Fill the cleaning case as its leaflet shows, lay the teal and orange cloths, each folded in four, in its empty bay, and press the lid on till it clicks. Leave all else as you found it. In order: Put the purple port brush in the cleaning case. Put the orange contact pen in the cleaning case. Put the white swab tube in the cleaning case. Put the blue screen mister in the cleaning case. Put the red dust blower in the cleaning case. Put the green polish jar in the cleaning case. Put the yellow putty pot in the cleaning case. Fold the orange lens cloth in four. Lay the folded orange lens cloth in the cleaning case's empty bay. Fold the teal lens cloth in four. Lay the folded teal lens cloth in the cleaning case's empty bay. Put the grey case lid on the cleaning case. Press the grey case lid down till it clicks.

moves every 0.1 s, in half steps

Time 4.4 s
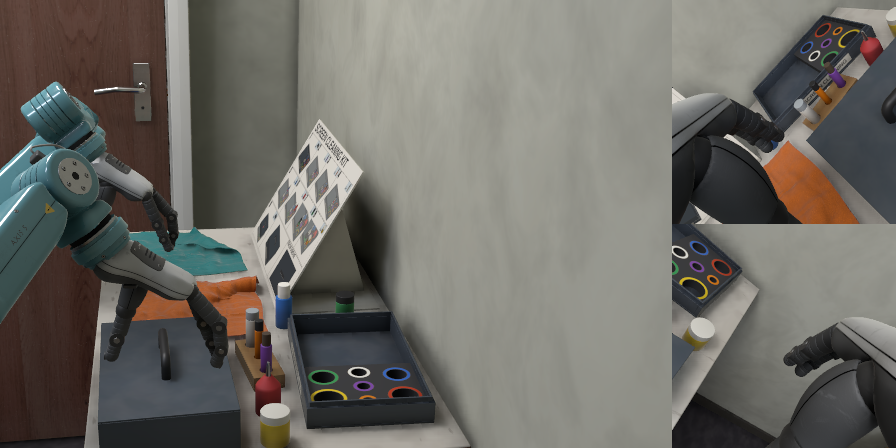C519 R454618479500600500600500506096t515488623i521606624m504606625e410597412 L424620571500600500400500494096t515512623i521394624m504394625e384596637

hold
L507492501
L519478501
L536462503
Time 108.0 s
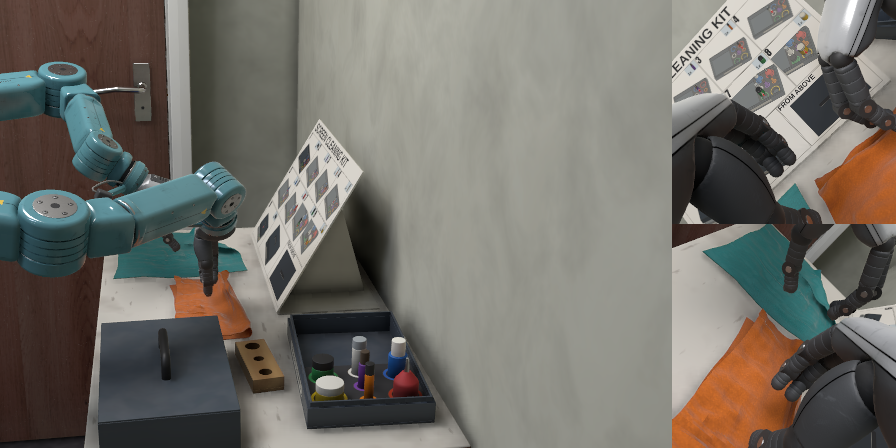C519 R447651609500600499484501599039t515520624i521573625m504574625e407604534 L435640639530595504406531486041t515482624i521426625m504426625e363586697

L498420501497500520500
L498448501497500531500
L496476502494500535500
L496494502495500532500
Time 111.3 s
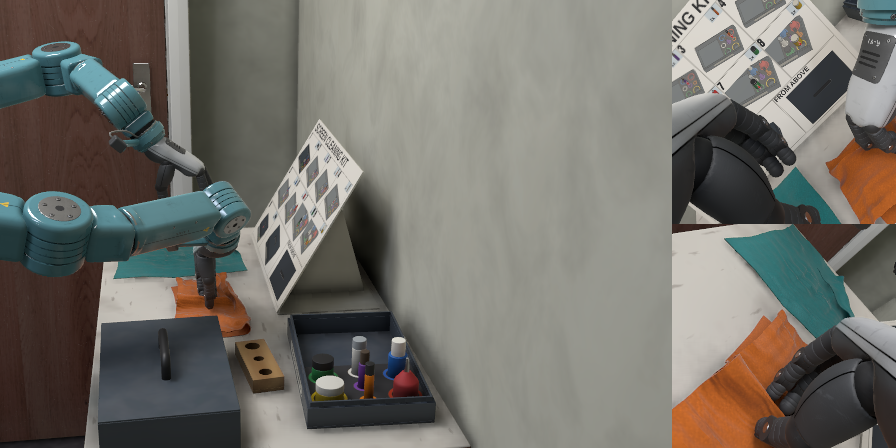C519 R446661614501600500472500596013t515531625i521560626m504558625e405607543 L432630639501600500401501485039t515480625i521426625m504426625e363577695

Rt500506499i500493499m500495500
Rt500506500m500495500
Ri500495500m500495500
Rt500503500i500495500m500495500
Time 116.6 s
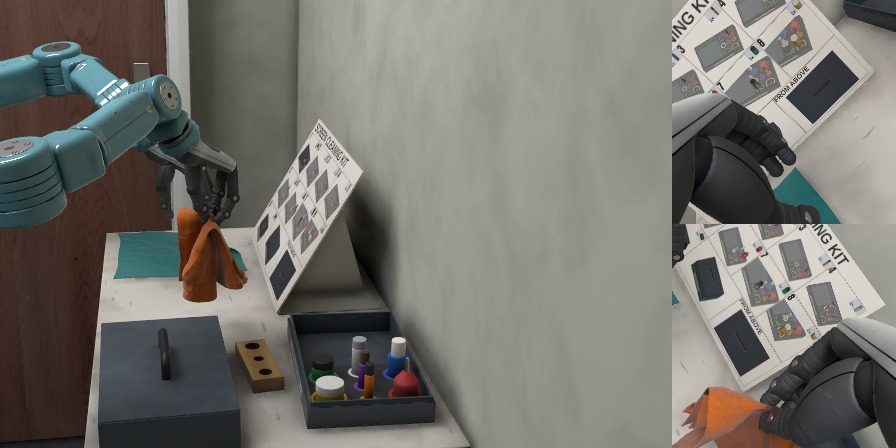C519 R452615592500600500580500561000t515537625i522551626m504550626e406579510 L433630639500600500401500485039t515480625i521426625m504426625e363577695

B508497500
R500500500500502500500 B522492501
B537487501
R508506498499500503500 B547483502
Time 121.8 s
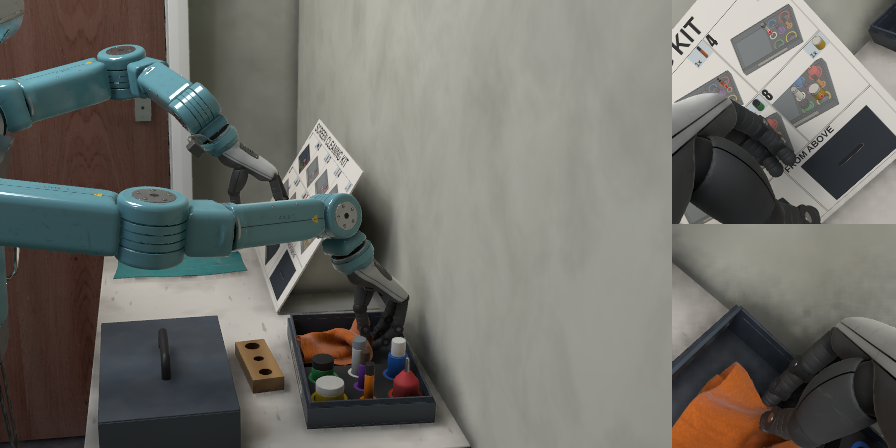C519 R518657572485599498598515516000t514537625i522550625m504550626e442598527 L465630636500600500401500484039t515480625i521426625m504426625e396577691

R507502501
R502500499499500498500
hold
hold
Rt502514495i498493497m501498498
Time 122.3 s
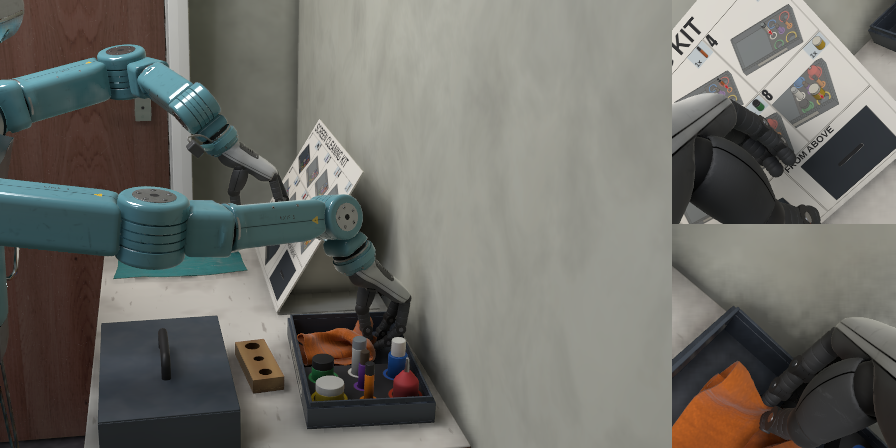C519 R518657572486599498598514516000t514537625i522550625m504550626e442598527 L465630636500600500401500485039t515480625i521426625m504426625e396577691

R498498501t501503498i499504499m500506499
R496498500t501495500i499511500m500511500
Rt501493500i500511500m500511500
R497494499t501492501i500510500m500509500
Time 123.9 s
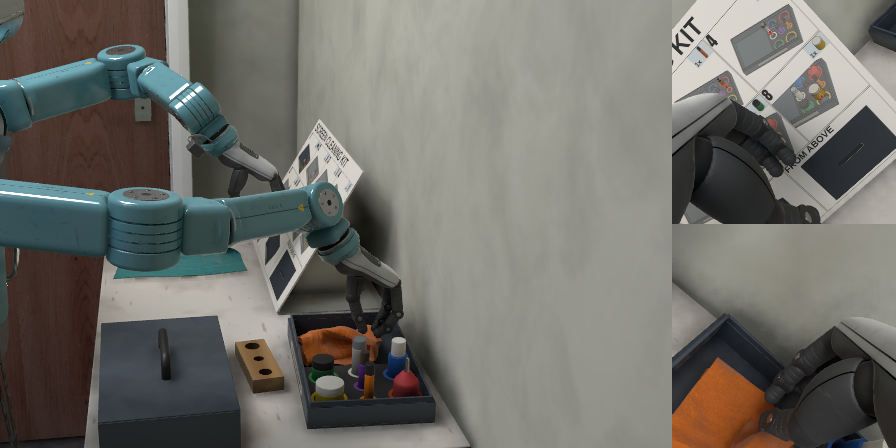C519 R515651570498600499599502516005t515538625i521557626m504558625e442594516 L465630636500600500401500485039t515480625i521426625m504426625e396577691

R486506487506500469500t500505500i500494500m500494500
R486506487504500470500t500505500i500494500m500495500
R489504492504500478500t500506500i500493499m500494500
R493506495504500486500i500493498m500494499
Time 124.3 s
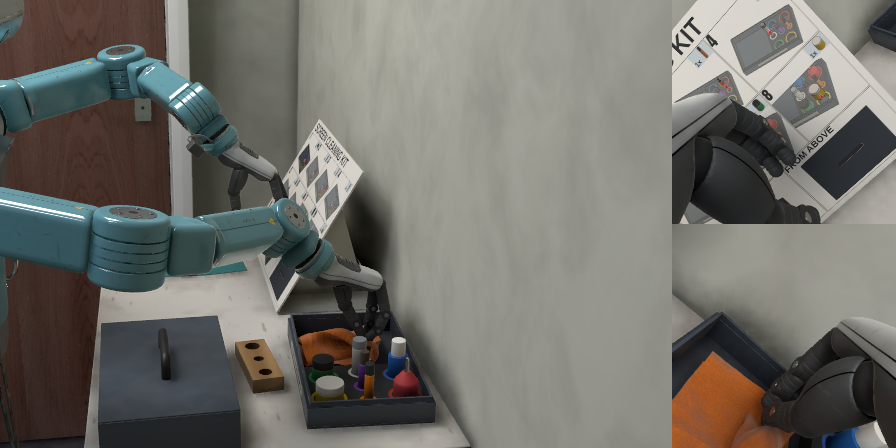C519 R514652568517599503597483516000t515542625i521552626m504551626e440596504 L465630636500600500401500485039t515480625i521426625m504426625e396577691

R502516495502500495500t500506499m500494499
R510524493t501508497i499493498m500498499e499506503
R514522492t502517494i498487495m501495498e501504506
R514514492t503523491i498484493m501493496
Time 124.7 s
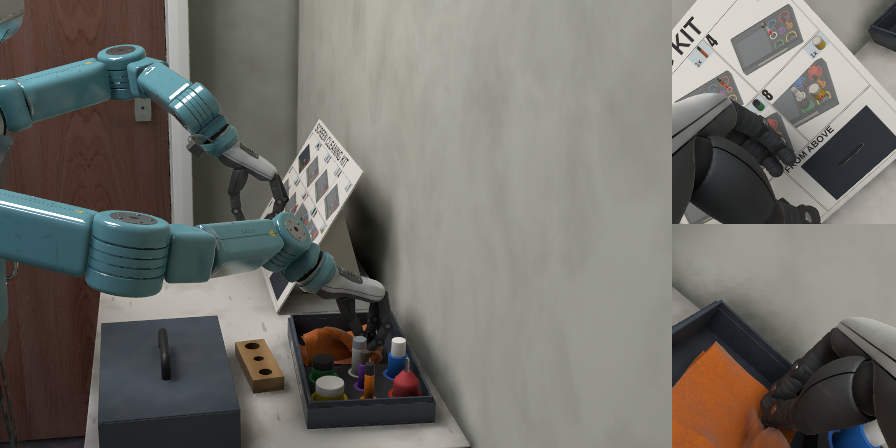C519 R516656567518598503597481516000t514543625i521549625m504549625e440598504 L465630636500600500401500484039t515480625i521426625m504426625e396577691

R513510491
R515508490
R516506491
R514506492
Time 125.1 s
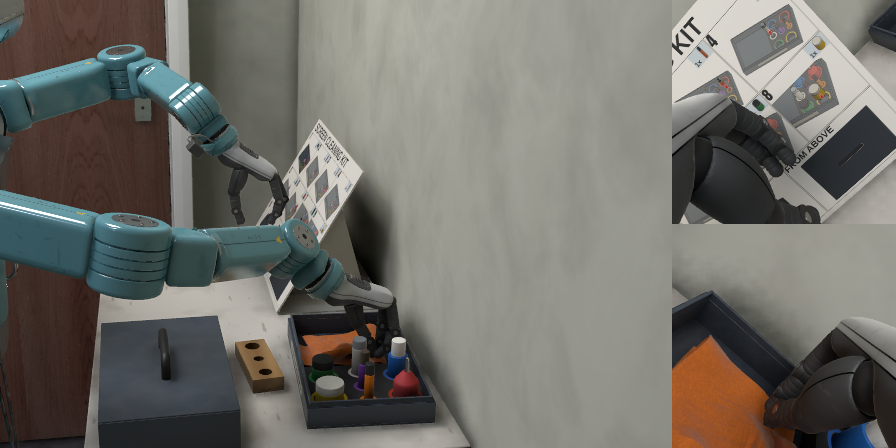C519 R519658565518598503597482516000t513542625i517550625m504548625e440599505 L465630636500600500401500485039t515480625i521426625m504426625e396577691

R514504492
R512502493
R509494495
R504484498
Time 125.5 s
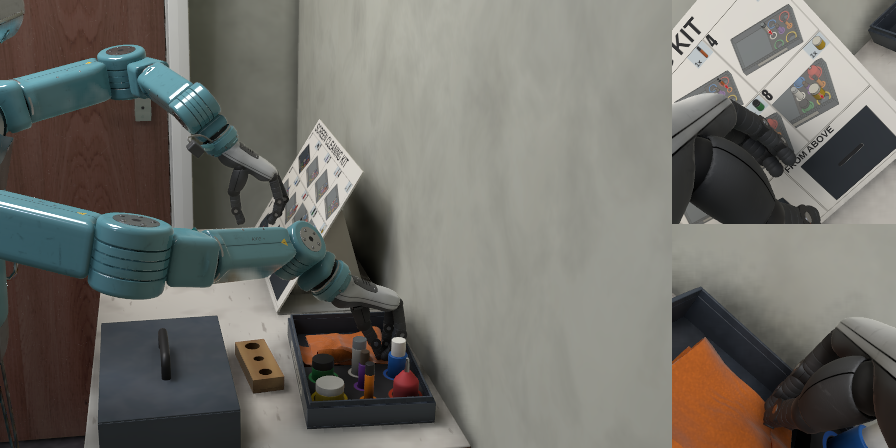C519 R521657564518598503597482516000t513543625i517550625m504548625e440599505 L465630636500600500401500485039t515480625i521426625m504426625e396577691

R496464500
R489454501
R494466501
hold
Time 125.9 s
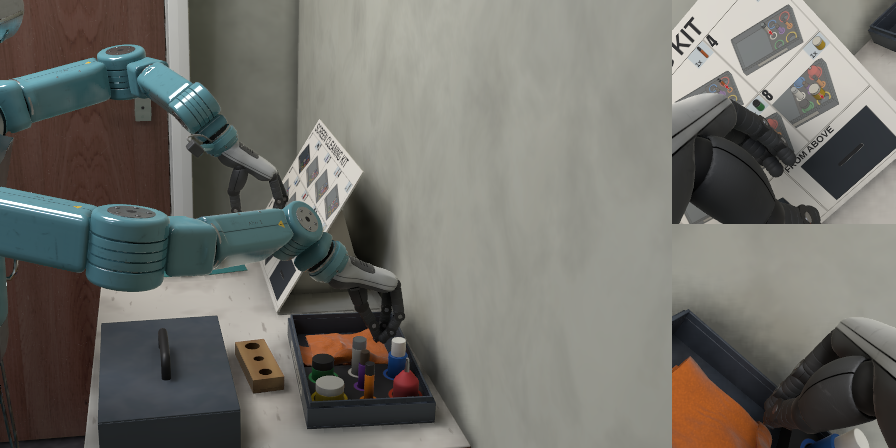C519 R520650564518598503597481515000t513543625i517550625m504548625e440596503 L465630636500600500401500485039t515480625i521426625m504426625e396577691

R500500500
Rt503501499i504500500m500502500
Rt502500499
Rt502501499
Rt501503498i501498499
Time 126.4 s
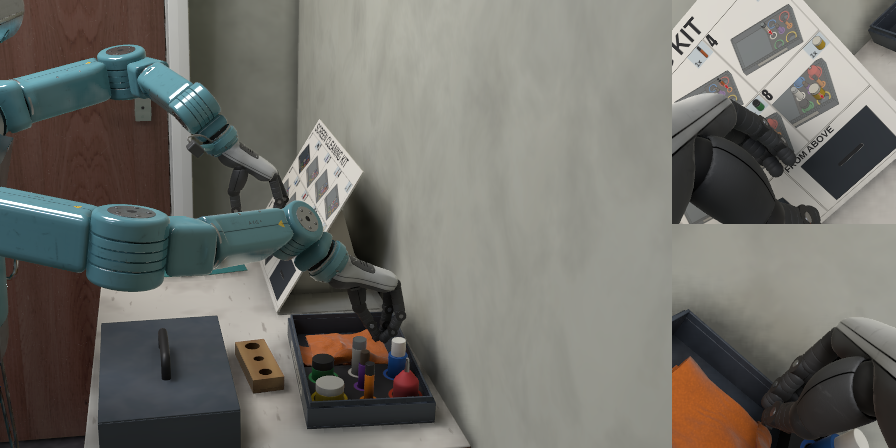C519 R520650564518598503597481516000t514542625i521551626m504550625e440596503 L465630636500600500401500484039t515480625i521426625m504426625e396577691

Rt501505498i500497499m500499500
R500490500t501501499i500501500m500502500
R500472500t500489501i501512501m500513501e501480497
R495448503t500475501i501524501m500527502e502468495
R483424507t500472500i500525500m500527500e498460488
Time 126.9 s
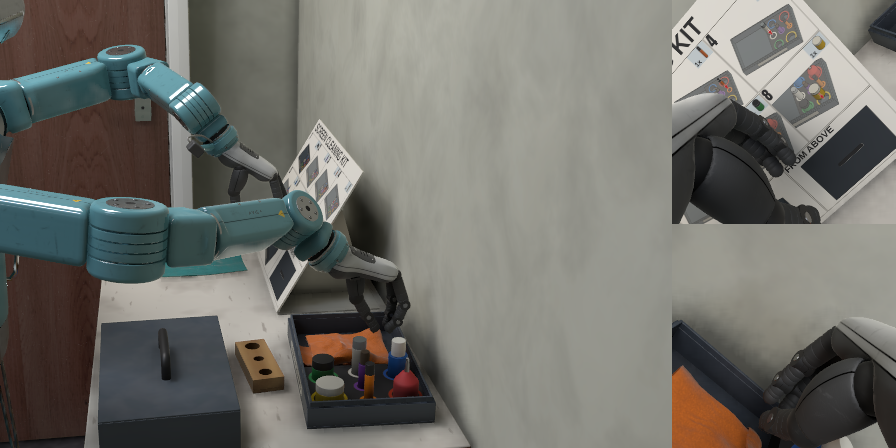C519 R519645564518598503597481516015t514532625i522562627m504563626e440592502 L465630636500600500401500485039t515480625i521426625m504426625e396577691

R473420508500494500500i499519499e495460482
R465434510498484501500t501491499i499509499
R461458512496474505500
R461474512495468507500
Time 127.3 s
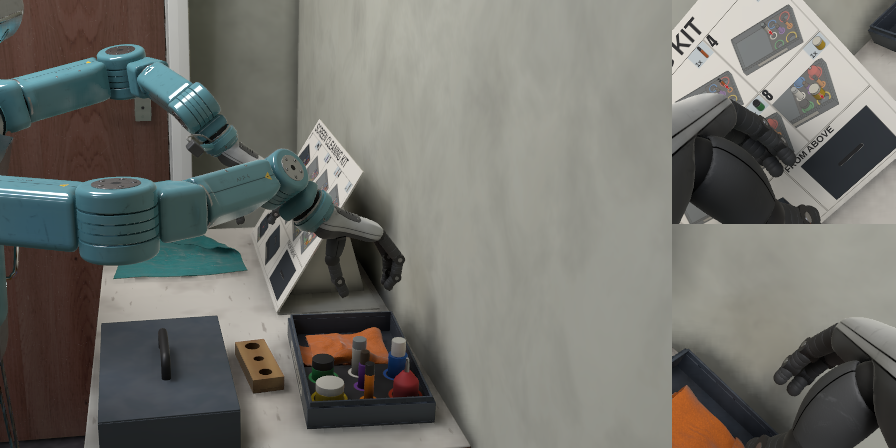C519 R512631566517598503595483526052t515513624i521580626m504580625e438585498 L465630636500600500401500485039t515480625i521426625m504426625e396577691

R460482515495464507500
R457486514497462506500
R452492517497462506500
R448496517495464507500
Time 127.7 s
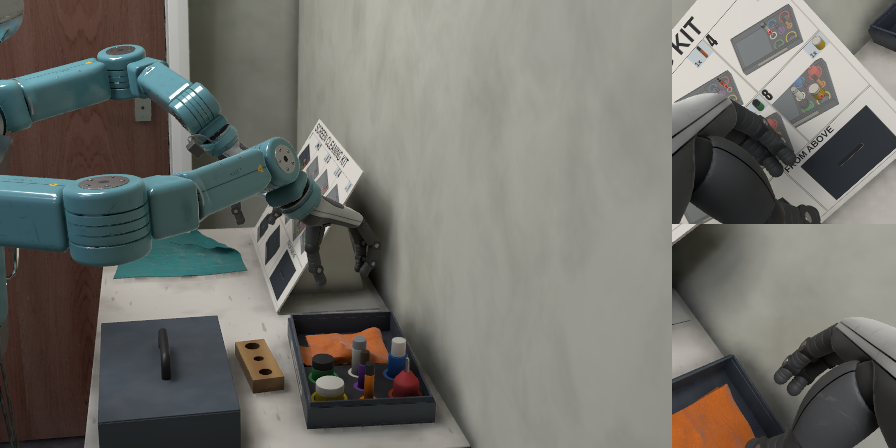C519 R503628569511599504585488551052t515513624i521580626m504580625e437584493 L465630636500600500401500485039t515480625i521426625m504426625e396577691

R444498519495464507500
R444500519496462509500
R444502519496462509500e495494491
R444500519497464506500
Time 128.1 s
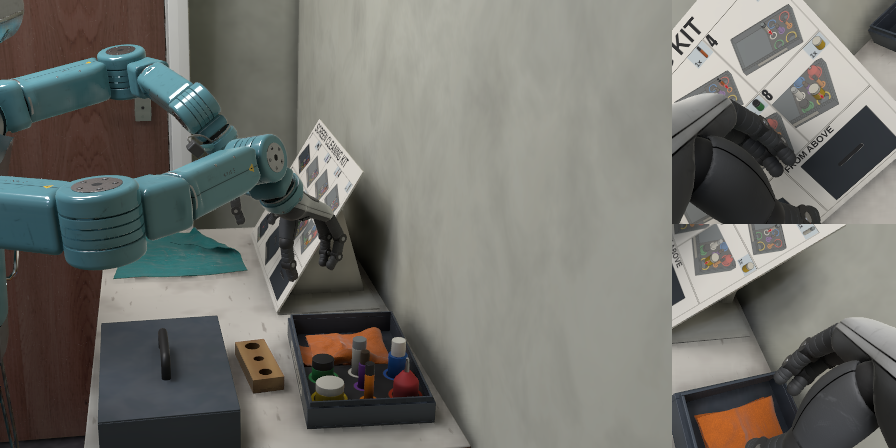C519 R490628573505600503568495573052t515513624i521580626m504580625e436583491 L465630636500600500401500485039t515480625i521426625m504426625e396577691

R446500518497464506500
R449502516495466507500
R460506515497474506500
R475514509497484504500
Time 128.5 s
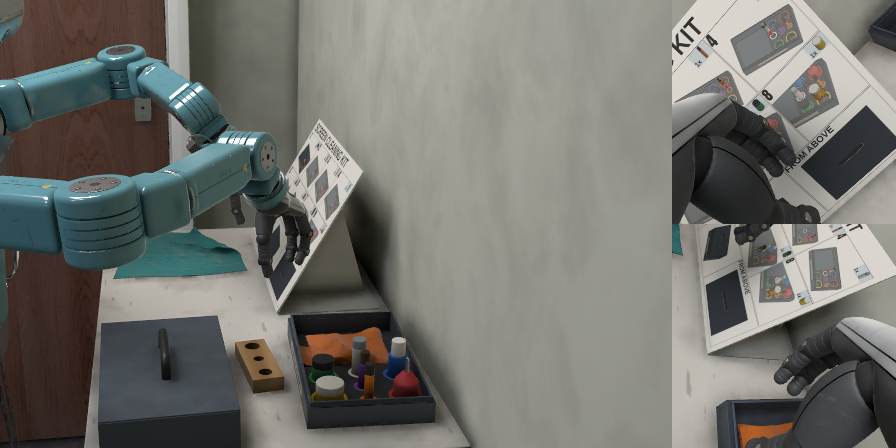C519 R480628577501600500549499587052t515513624i521580626m504580625e435584491 L465630636500600500401500484039t515480625i521426625m504426625e396577691

R488516504499492503500
hold
hold
hold
B500501500
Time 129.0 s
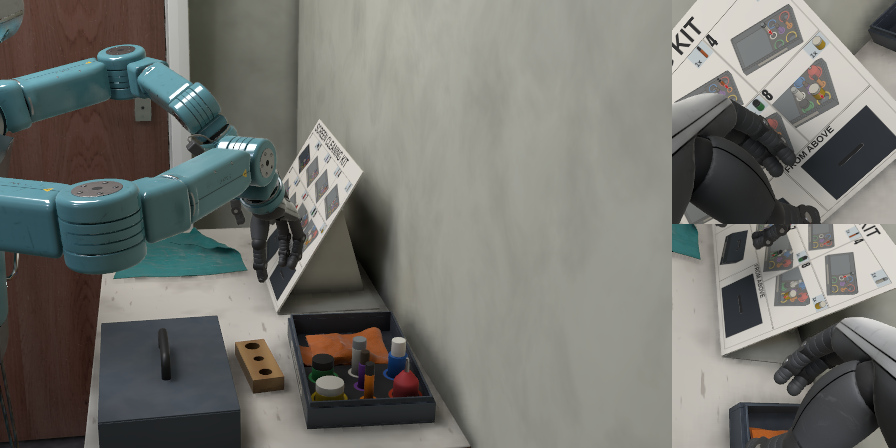C519 R478630577500600500546500589052t515513624i521580626m504580625e436585491 L465630636500600500401500484039t515480625i521426625m504426625e396577691

B500508503
B499520509
B499534515
B499546520
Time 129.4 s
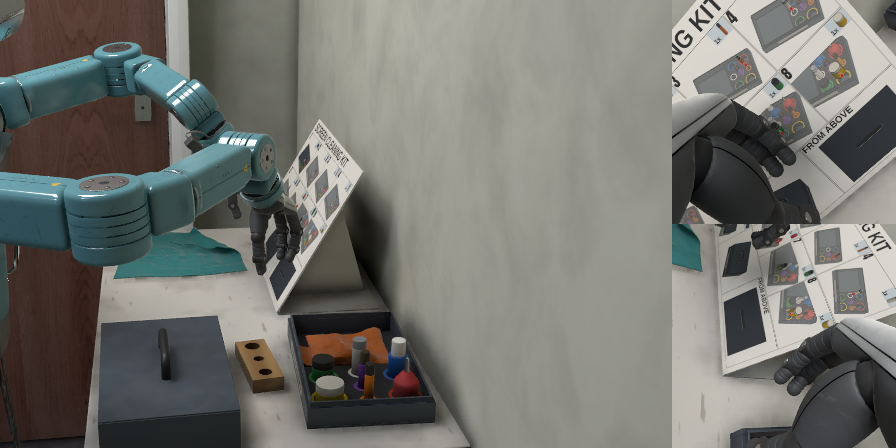C519 R476630588499600500544500590052t515513624i521580626m504580625e436585502 L462630647500600500402500482039t515480625i521426625m504426625e391576700

B499554523
B499559525
B499560525
B499557524
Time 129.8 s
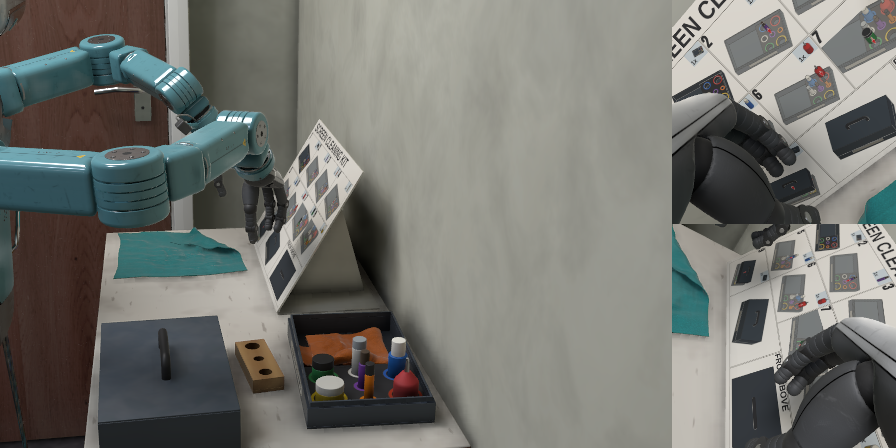C519 R469630624499600500537500593052t515513624i521580626m504580625e435585534 L450630681500600500403500475039t515480625i521426625m504426625e375577729

B499550522
B499541518
B499529513
B500515507
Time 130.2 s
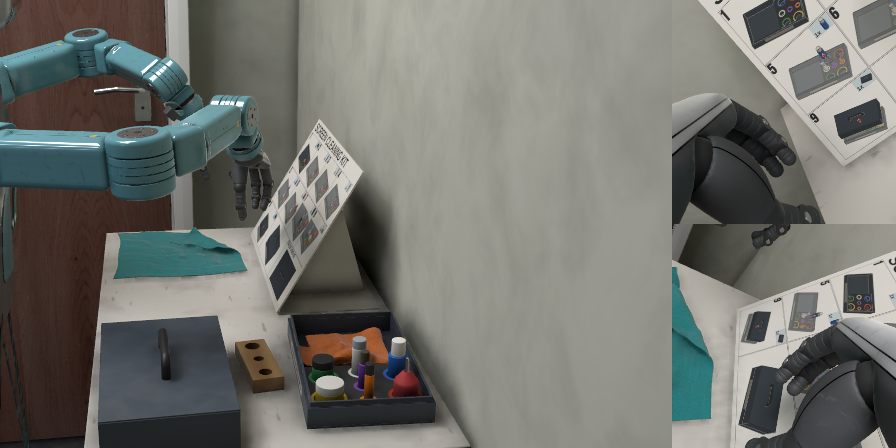C519 R461630650500600500532500595052t515513624i521580626m504580625e432585558 L439630707500600500405500469039t515480625i521426625m504426625e362577749

hold
hold
hold
hold
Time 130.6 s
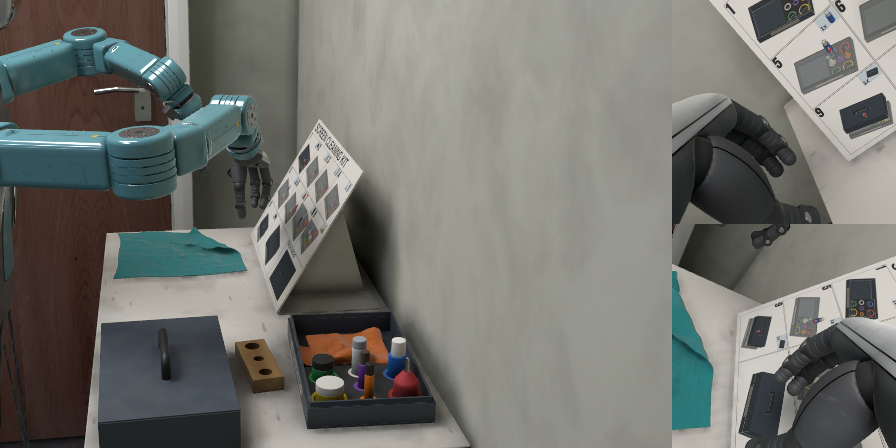C519 R461630651499600500532500595052t515513624i521580626m504580625e432585559 L439630707500600500405500469039t515480625i521426625m504426625e361577750

hold
hold
hold
R496508502500494500500t500506500i500494500m500495500 L496502493500506500500t500499500i500501500
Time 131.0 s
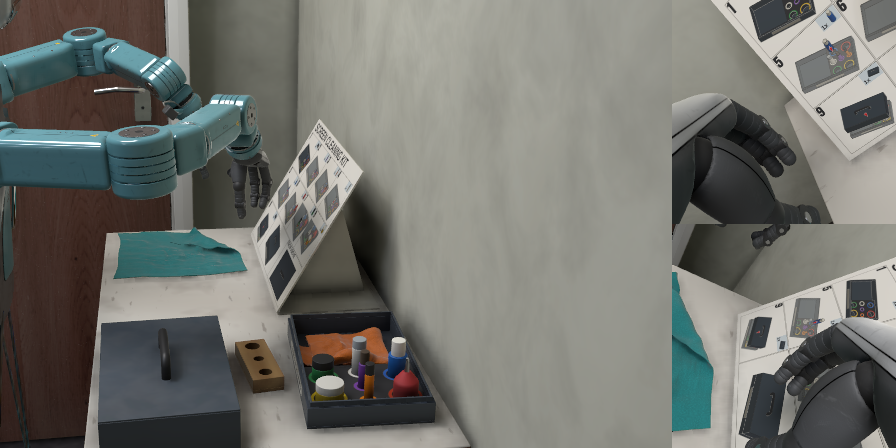C519 R461630651500600500531500595052t515513624i521580626m504580625e432585560 L439630707500600500405500469039t515480625i521426625m504426625e361577750

R492518507500488500500i500490500 L491506482500514500500t500494499i500502500m500502500
R488530511500478500500i500495500m500495500 L483512473500524500500t500497500i500501500
R484540513500472500500t500504500i500495500m500495500 L479516466500530500500t500497499i500501500m500501500
R481546515500468500500t500504500m500495500 L475518459500534500500t500491498i500506499m500503499
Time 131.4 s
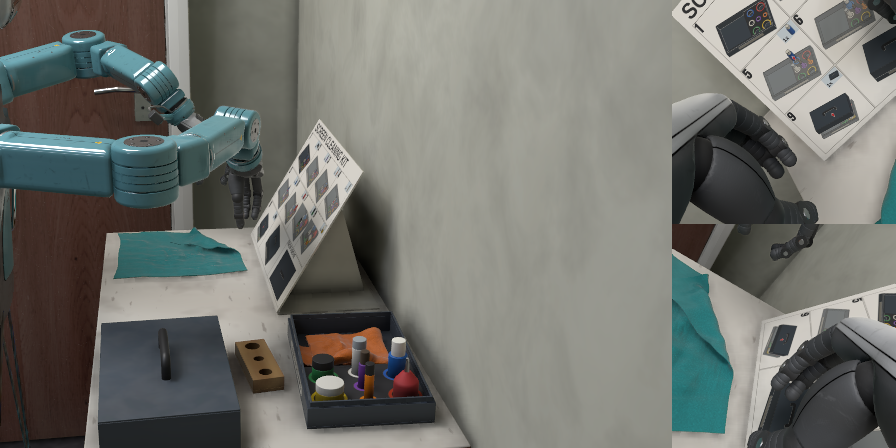C519 R458637654499600500515500599038t515519624i521572626m504573625e433589561 L435633701500600500401500487033t516476624i521428625m504428625e360578751

R479550516500464500500 L474518455500538500500t499500500i500499500m499500500
R480550518500464500500t500501500i500498499m500499500 L474516455500538500500t500494499i500503499m500502499
R480550518500464500500t500506499i500495499m500498500 L474518457500538500500t500505501i500499501m500500501
R481546515499466498500t499500500i500499500m500499500 L474518457498538501500e500504500
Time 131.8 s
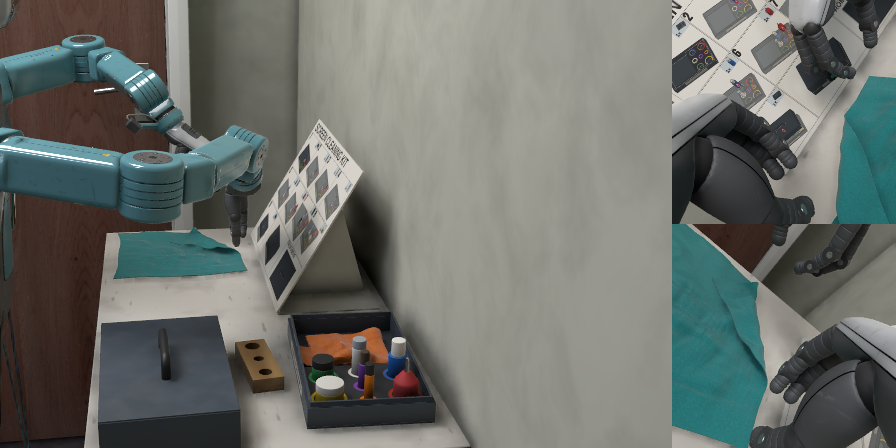C519 R454648657500600500488500599031t515524624i521568625m504570625e434596567 L429637691501600500401500516029t515474624i521430625m504429625e359581752

R482544512499470498500t500507499i500496499m500497499 L474518455498538501500
R487532509500478500500t500499500i500503500m500501500 L475516454500538500500
R492520507500486500500m500501500 L475518454500538500500
R496510505500492500500t500497501 L474518457500538500500
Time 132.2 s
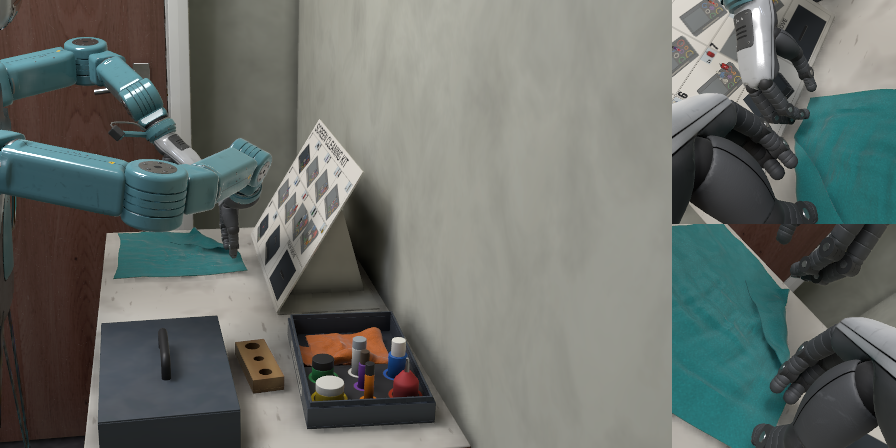C519 R451654659500600499474501596031t515524624i521570625m504570625e434601571 L424640682501600500410500543032t515477624i521429626m504429626e360582752

L474518457500536500500
R500500500 L474518455498536501500
L474518455501538502500
L474518457501538502500e517502486
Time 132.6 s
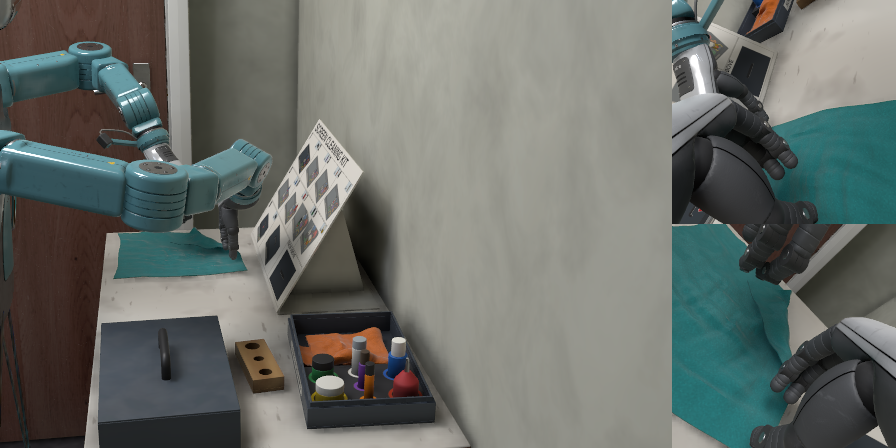C519 R451654659500600499473501596033t515523625i521570625m504570625e434601571 L418644672500600501425500566032t515477624i521429626m504429626e363584750

L476518456500538500500e517502486
L475518454498538501500e520506482
L474518455498538501500
L474518457500536500500
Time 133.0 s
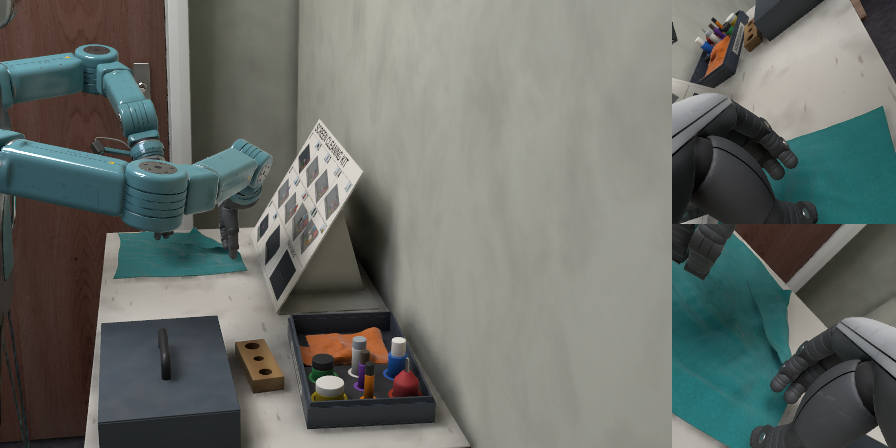C519 R451654659500600499473501596033t515523625i521570625m504570625e434601571 L413648663500600500446500584032t515477624i521429626m504429626e367585747

L474518457500536500500
L474518455500538500500
L474518455500538500500
L475516459500536500500
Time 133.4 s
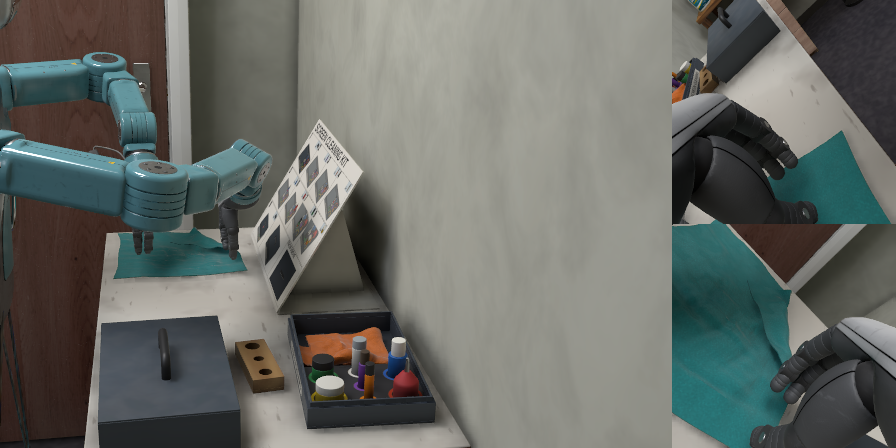C519 R451654659500600499473501596033t515523625i521570625m504570625e434601571 L408651654500600500468500595032t515477624i521429626m504429626e372589741

L477514462500532500500
L484512470500524500500
L490508481500516500500
L495504491500508500500
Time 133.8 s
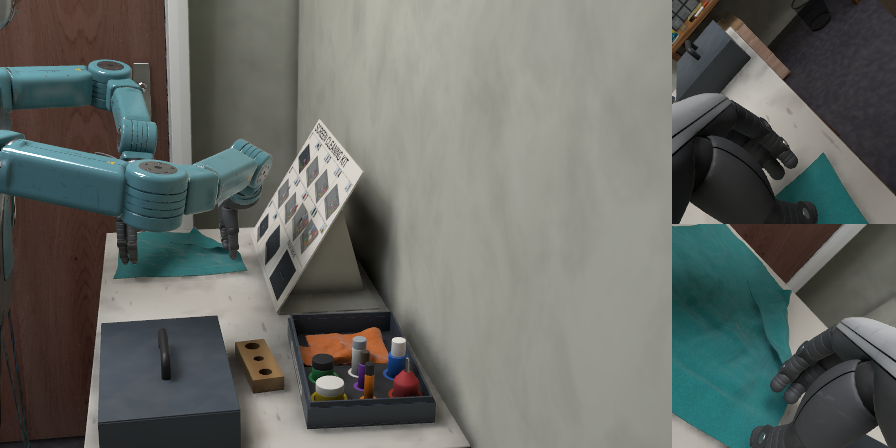C519 R451654659500600499473501596033t515523625i521570625m504570625e434601571 L404654648500600501486499599032t515477624i521429626m504429626e376592737

hold
L500500500
hold
R500502500 L500502500
R500510500 L500510500e502500499
R500520500e501502502 L500520500e503506496
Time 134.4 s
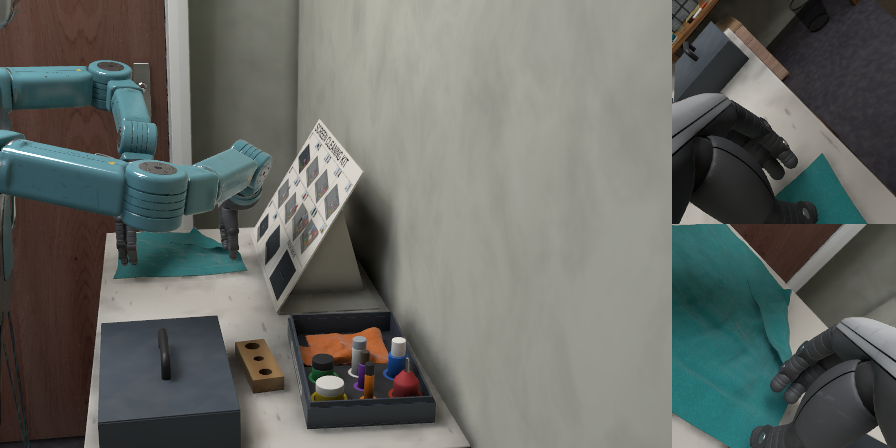C519 R451655659500600500473500596033t515523625i521570625m504570625e434601571 L404655648500600501487499599032t515477624i521429626m504429626e376592736

R500526500 L500526500e501512497
R501526502 L500526500500502500500e501514497
R500524500 L499524498e501512497
R500520500 L499518498
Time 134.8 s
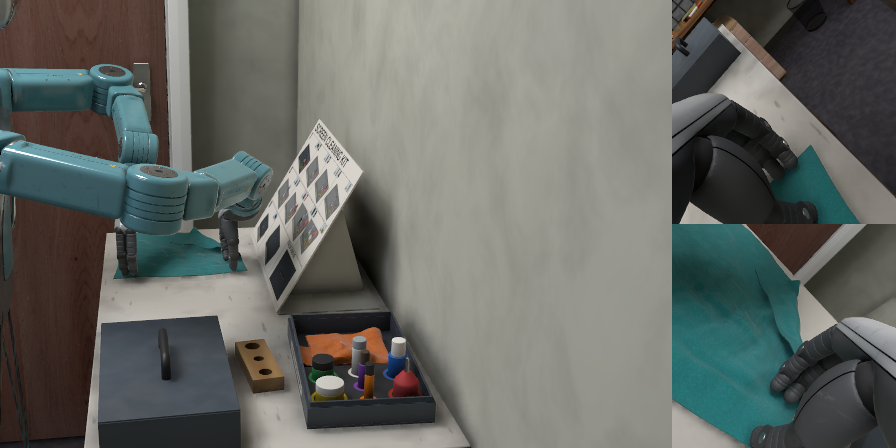C519 R451660659500600499473501596033t515523625i521570625m504570625e433603572 L404660648500600501488499599032t515477624i521429626m504429626e377595736

R500510500499502498500 L500510500
hold
Rt500501500
hold
Rt500504500i500499501m500498501 Lt500497500i500502500m500503500
